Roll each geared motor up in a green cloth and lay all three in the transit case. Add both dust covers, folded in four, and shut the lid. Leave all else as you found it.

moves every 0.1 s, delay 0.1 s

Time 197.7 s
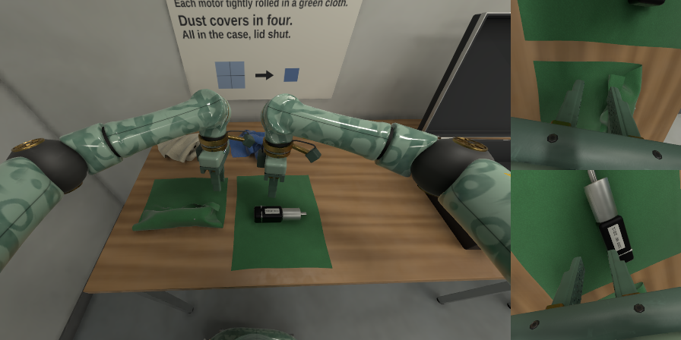C549 R513612325498599483488483402031e576556299 L476611331497599483488483402031e416559303 E503549

R522504468506494499500 L521503460506494499500
R521505469506494499500 L520504460506495499500
R521505468506494499500 L520504460506494500500
R522505468506494500500 L521503460506494500500e510505502
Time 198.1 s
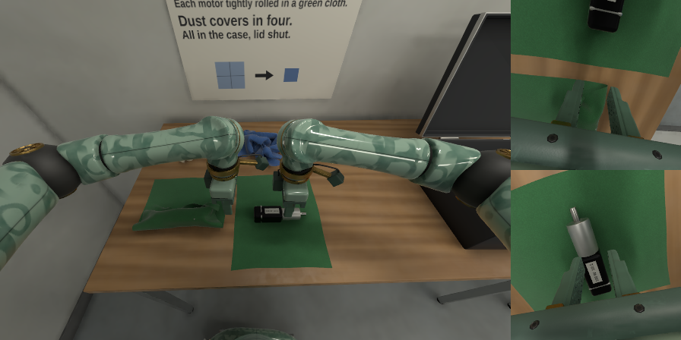C549 R522614312499600494497494400031e590558294 L484613315499600494497493400031e414561302 E503549

R521505469505495500500 L520503462505495499500
R517508472503497499500 L516507467503497499500
R513510475 L513511473501499500500
R511511477 L511513477
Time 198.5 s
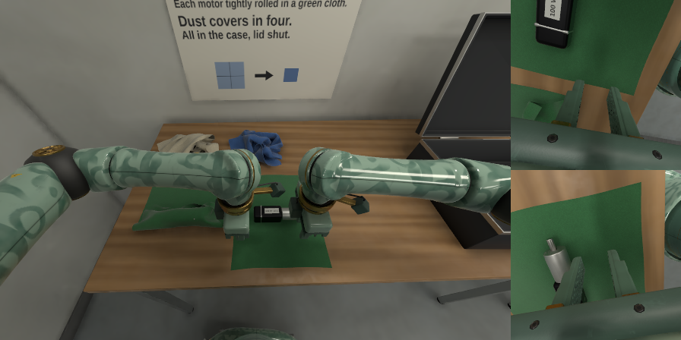C549 R530617300500600501503501400031e601560288 L492616300500600500503500400031e419563303 E503549

R511511477e512511487 L511513477
R510511476 L511513477
R510511478 L510512479
R506507487 L506508486
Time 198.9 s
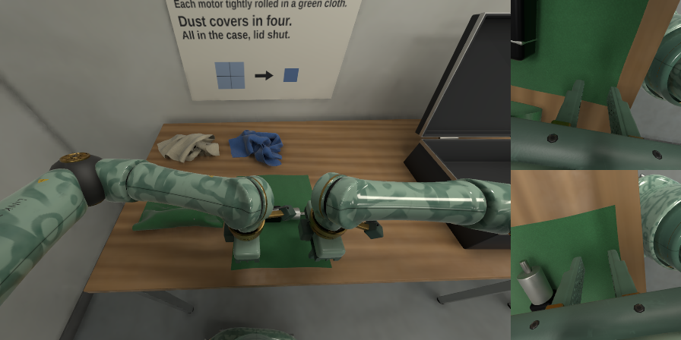C549 R535622290500600500503500400031e606564283 L496622290500600500503500400031e424567303 E503549

R502502495
hold
hold
R501507499 L500505500
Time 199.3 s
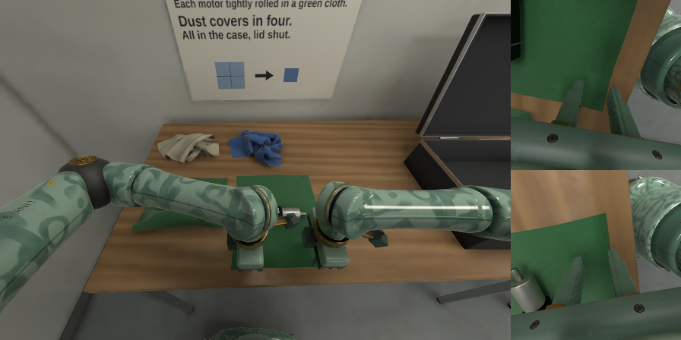C549 R536623288500600500503500400031e608565281 L498623288500600500503500400031e427569302 E503549

R501513499 L500510500
R501516500 L500512501e499513494
R500514500 L500511501
R500509500 L500508500
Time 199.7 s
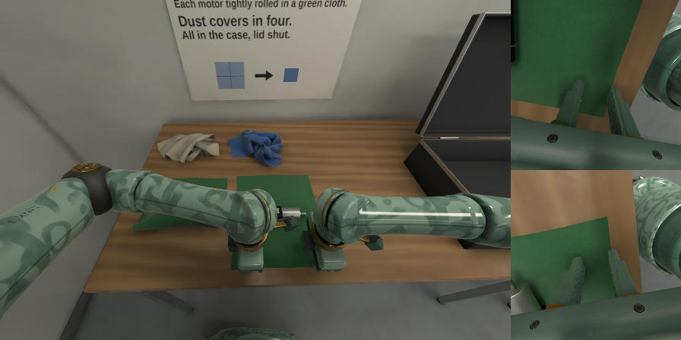C549 R536628288500600500503500400031e608568280 L498627289500600500503500400031e426572301 E503549

hold
R500500499
hold
hold
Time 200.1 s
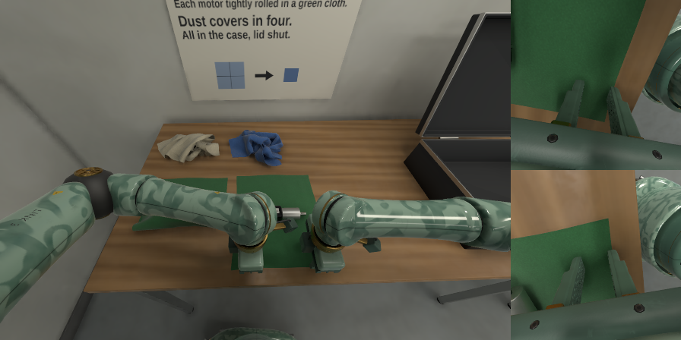C549 R536630288500600500503500400031e608570279 L498628289500600500503500400031e426574300 E503549

hold
hold
hold
L501499499
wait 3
L499500500
R500501500 L500501500
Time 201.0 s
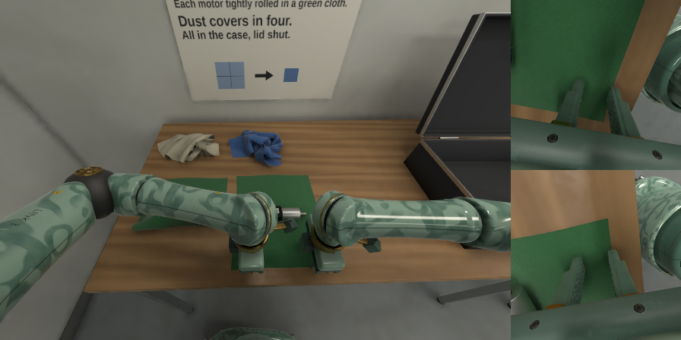C549 R536630288500600500503500400031e608570279 L498628288500600500503500400031e427574300 E503549

R500502500 L500502500
R500502500 L500502499
R500502499 L500502499
L500502500
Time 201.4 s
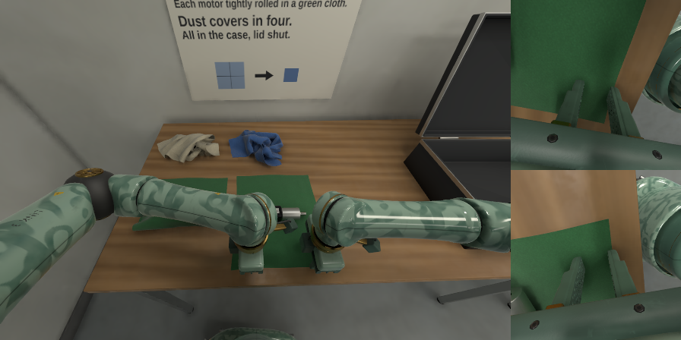C549 R536630288500600500503500400031e608570279 L498629288500600500503500400031e426574300 E503549

R500502500500500500496 L500502500500500500496
R500502501 L500502501
R500502502500500500496 L499502502500500500496
R500502502 L499502502
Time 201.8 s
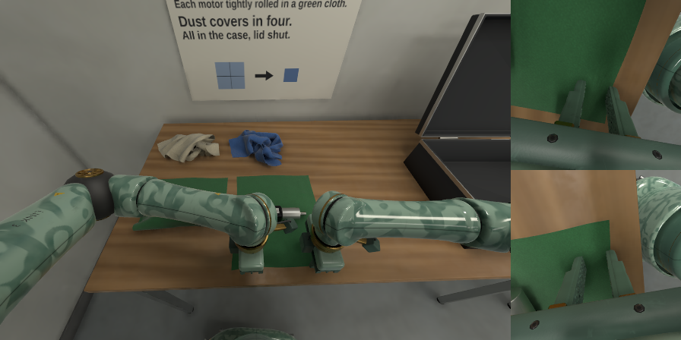C549 R536630288500600500503500400023e608570279 L498629289500600500503500400023e426574300 E503549

R500501502501500500496 L500502502500500500496
R500501503 L500502503
R500502503500500500496 L499502502500500500496
L499502502
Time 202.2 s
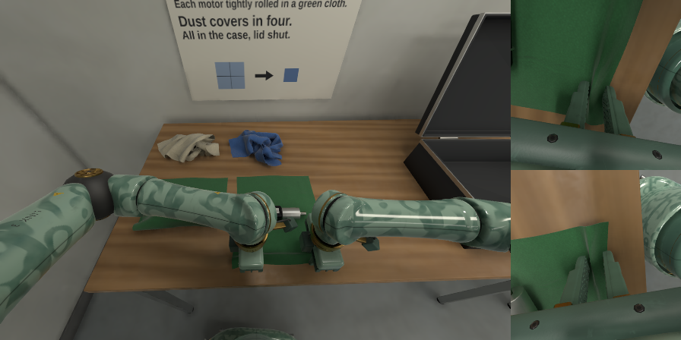C549 R536630289500600500503500400015e608570279 L498629290500600500503500400015e426574300 E503549

R500502503500500500496 L499501502500500500496
R500501503 L500502503
R500501503501500500497 L500502503500500500497
R500502502
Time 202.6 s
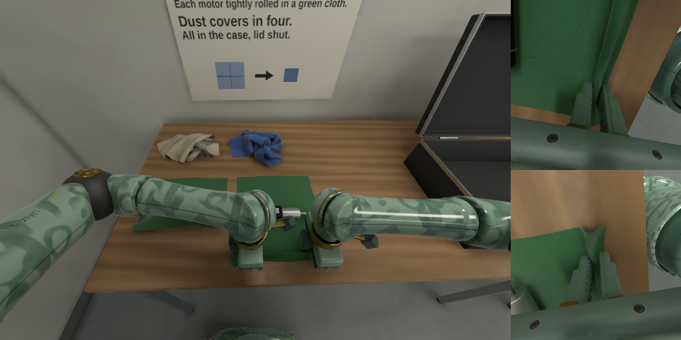C549 R536630290500600500503500400008e607570279 L498629290500600500503500400008e426574300 E503549

R500502502500500500497 L499501502500500500497
L500501503
R500501503 L500502503
L500502502
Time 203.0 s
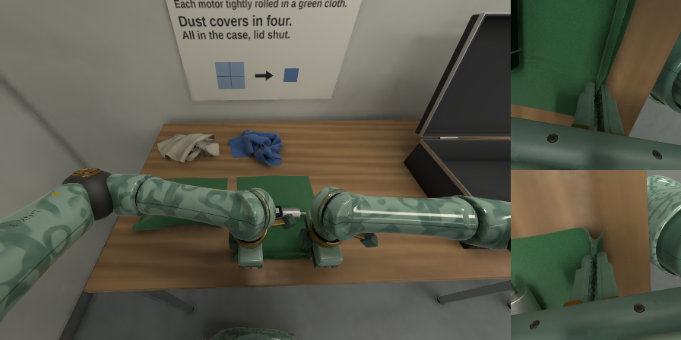C549 R536630290500600500503500400006e607570279 L498629291500600500503500400006e426574300 E503549

R500502502501500500497 L500501502
R500502501500500500504
R501502501500500499504
hold
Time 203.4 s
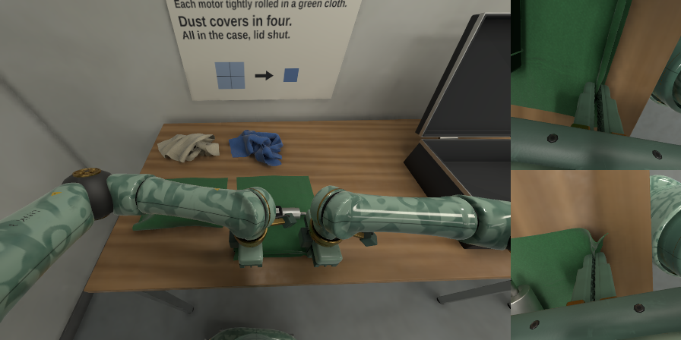C549 R536630291500600500503500400002e607570279 L498629292500600500503500400006e426574300 E503549

hold
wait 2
R501493504500501500500 L499493504500500501500
R501485508 L499485508
R500478510498500500500 L499478511498500500500
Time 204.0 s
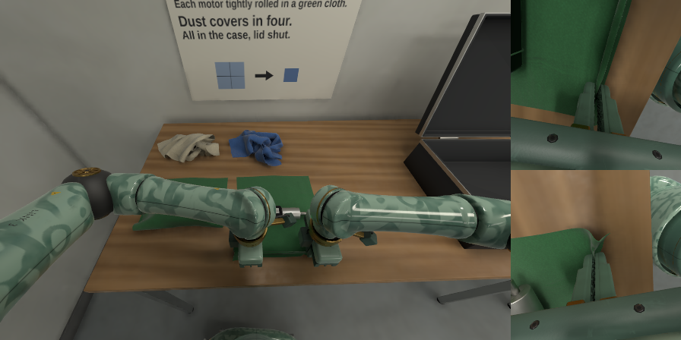C549 R536629292500600500503500400002e607569280 L498628292500600500503500400006e426573300 E503549

R499475511496500500500 L499475512496500500500
R499474516494500500500 L499475517494500500500
R500477521492500499500 L499477521491500500500
R500480525489500499500 L499480525489499500500
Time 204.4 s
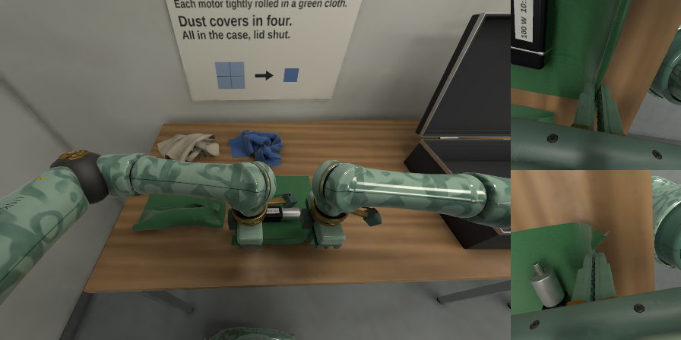C549 R536619297500600495503495400002e607561284 L497618298500600495503495400006e425565304 E503549

R499483526487500500500 L499484527487499500500
R499488527487500500500 L499489527487500499500e506495503
R499494527487500499500 L499494527487500499500e510499502
R499500526486500499500 L499500526486500500500e515501502
